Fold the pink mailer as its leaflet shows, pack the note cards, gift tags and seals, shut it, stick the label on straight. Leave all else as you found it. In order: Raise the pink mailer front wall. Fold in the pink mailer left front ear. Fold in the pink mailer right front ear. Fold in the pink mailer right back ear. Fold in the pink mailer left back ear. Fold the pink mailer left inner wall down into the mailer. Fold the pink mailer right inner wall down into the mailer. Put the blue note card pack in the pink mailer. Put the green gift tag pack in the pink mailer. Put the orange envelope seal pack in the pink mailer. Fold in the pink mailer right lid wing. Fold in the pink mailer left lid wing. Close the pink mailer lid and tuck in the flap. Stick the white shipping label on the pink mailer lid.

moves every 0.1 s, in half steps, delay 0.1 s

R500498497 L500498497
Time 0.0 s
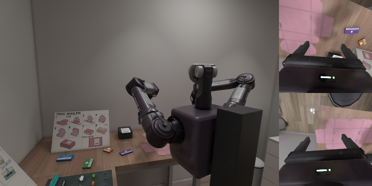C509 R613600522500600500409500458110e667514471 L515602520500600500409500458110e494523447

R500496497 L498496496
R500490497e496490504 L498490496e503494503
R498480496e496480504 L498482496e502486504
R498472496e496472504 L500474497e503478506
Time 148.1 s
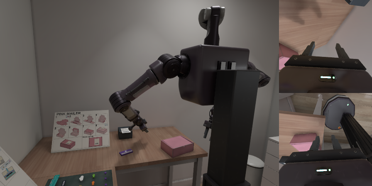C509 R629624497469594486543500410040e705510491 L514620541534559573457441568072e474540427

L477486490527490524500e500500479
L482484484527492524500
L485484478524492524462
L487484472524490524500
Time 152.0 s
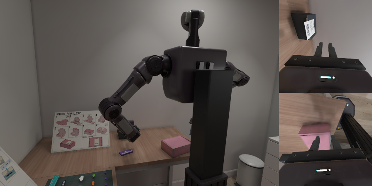C509 R607624509470594485546500411040e683510506 L482610532489514598498401514020e464547419

L474570511
L469586513
L472580510
L486548501
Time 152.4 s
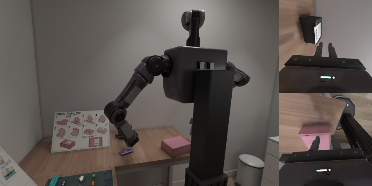C509 R607624510470594484546500411040e683510506 L477623534489514598498401514020e470554423

L497514497
L500500497
hold
hold
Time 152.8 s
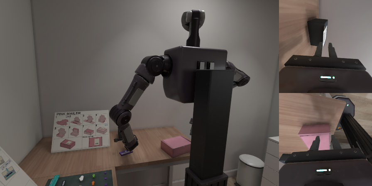C509 R607624509470594485546500411040e683510506 L475629535489514598498401514020e475557426

hold
L499500499
L497500500
hold
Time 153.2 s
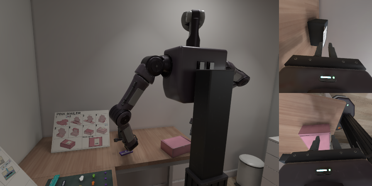C509 R607624510470594484546500411040e683510506 L475629535489514598498401514020e474557426

hold
L500498497
hold
L499504510500500500497
L497516533
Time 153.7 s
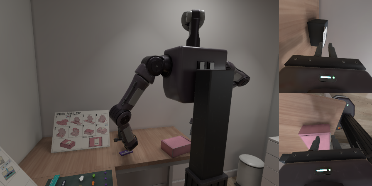C509 R607624510470594485546500411040e683510506 L475629535489514598498401514020e474557426

L495518544
L496508540500500500497
L497500524
L499500507500500500497
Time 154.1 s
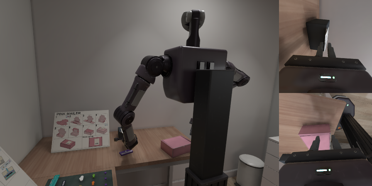C509 R607624510470594484546500411040e683510506 L474632545489514598499401514014e479560434

R498498496
L500498497500500500497
hold
L499498499500500500497
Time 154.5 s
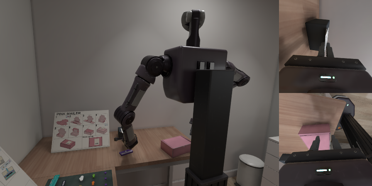C509 R607624509470594485546500411040e683510506 L474632545489514598499401514006e479560434

hold
L500502497
hold
hold
R463492517501500499460 L499494499
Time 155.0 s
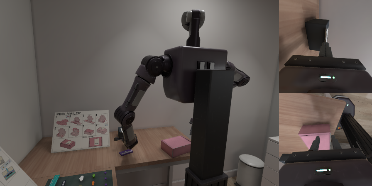C509 R607624510470594484546500411040e683510506 L474632545489513598498401513000e479560434

R427484536 L500484500
R413480543500500497500 L499476501
R414482541501502496500 L496472502
R414482538503502497500 L499466501
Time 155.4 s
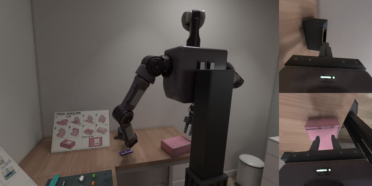C509 R594622516471594485546500411040e676516514 L474629545489514598498401514000e476558433

R416482540503502497500 L501456499
R416482540 L503434494
R416482540503500497500e420514549 L511420488e451460474
R417480541503500497500 L536434476501496501500e470474476
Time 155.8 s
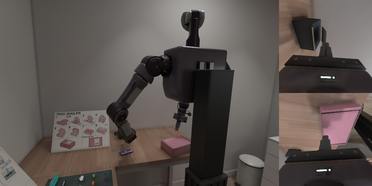C509 R575618525473595486545500411000e661522524 L474619545488514598498401514000e469553428

R417480541 L562462464501492501500
R417482541501502499500 L580484459500492500500
R418482539503502497500 L590498457501492499500
R418482539503500497500 L590506457503490500500
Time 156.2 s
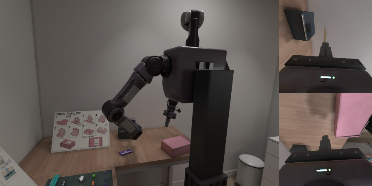C509 R556614535475596487544500410000e643524533 L485609539484514598498401514000e467551422

R424484536 L587508460501490501500
R453488522501500499500 L587506460500490500500
L589506462500490500500
L592506464501490501500
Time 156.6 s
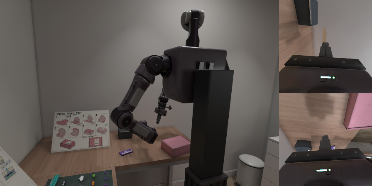C509 R540611543477597488544500410000e626523536 L507611529476514596497401514000e483561419

L593506466501490501500
L592506467500492500500e591524486
L583506470500492500500e598516472
L549504479e567506480
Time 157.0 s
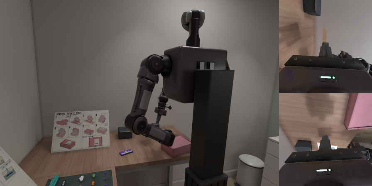C509 R541611543477597489544500410000e626523536 L525613522470514594496401513000e498565417

L515500492e521500495
L499500499501500499500
hold
hold
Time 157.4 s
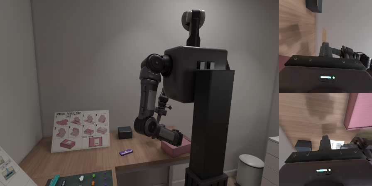C509 R541611543477597489544500410000e626523536 L532613520468513594496401513000e507566414

hold
hold
hold
L503498497
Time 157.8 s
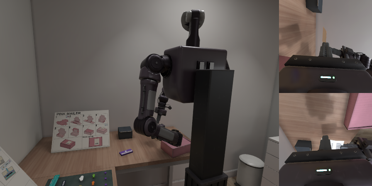C509 R540611543477597489544500410000e626523536 L532613520468513594496401513000e506566414

R499498499
hold
hold
hold
B498498500
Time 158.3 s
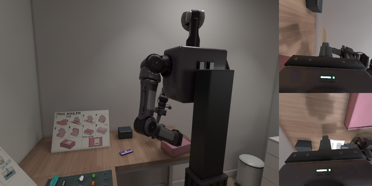C509 R540611543477597489544500410000e626523536 L532613520468513594496401513000e507566414

B492490500
B484480500
B476470500
B469462499
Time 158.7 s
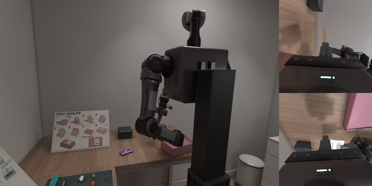C509 R544611541477597488544500410000e631523534 L535614518468514594495401513000e512566412

B464456499
B462454499
L497500500 B462454500
B464455500
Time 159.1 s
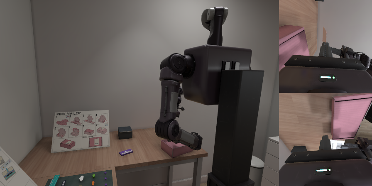C509 R569611532476597489544500410000e654523526 L560613509468513594496401513000e534566403

B467460500
B473467499
B479475499
B487484500
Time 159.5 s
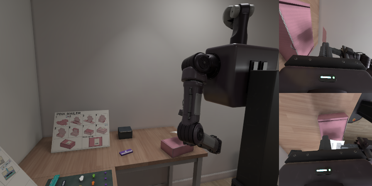C509 R591611524476597489544500410000e675523517 L582613501468513594496401513000e556566395

hold
hold
hold
hold
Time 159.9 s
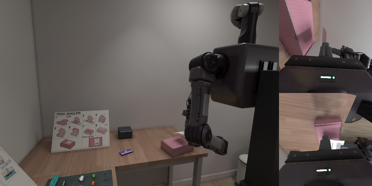C509 R595611522476597489544500410000e680523515 L586613499468513594496401513000e560566393

hold
hold
hold
hold
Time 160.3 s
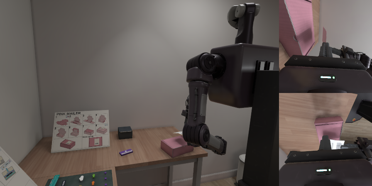C509 R595611522477597489544500410000e680523515 L586613499468513594496401513000e560566393

hold
hold
R468518490499500504500 L495536506
R440536483496500507500 L491568510
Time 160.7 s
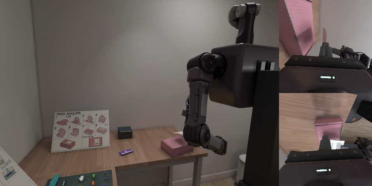C509 R595611522477597489544500410000e680523515 L586613499468514594496401513000e561566393

R428544481496500507500 L493566510
R430546485496500507500 L495550506499498499500
R451558488497500506500 L497536500
R473566491499500504500 L500526497
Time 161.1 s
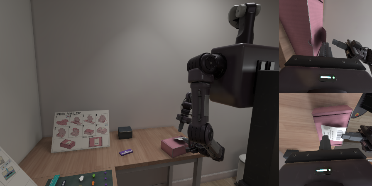C509 R579622519471595485544499410000e665531511 L584628502467514593495401513000e569567400

R490550496 L503512497
R500528497
R501518499 L501500499
R501518499
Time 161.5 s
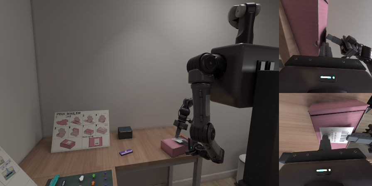C509 R576631518470594485544500410000e661534508 L585630502467514593495401513000e570568401

R501510499
L500500497500502500513
hold
L501498499
